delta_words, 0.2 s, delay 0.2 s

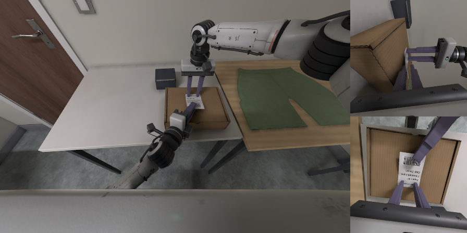R 90 406 430, 0 100 0, -100 0 0, 34. L 78 394 333, 46 20 87, -1 -97 22, 14. Base. Head 0 54. Camera 488, 0 81 58, 100 0 0

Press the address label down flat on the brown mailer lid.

R down 2 tipaway 0 open 1 L up 2 tipaway 0 B500500500 E499499
